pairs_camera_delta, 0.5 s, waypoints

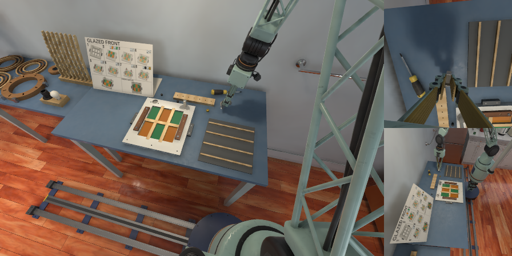R 196 -150 876, -14 50 85, -44 74 -51, 15. Base. Camera 1581, 0 -57 -82

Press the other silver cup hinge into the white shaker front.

position x=-20 y=+4 z=-2 rotation rx=-7.8 ry=+12.3 rz=-12.7 grip=-6 | base forward=+0 left=+0 turn_left=+0.0
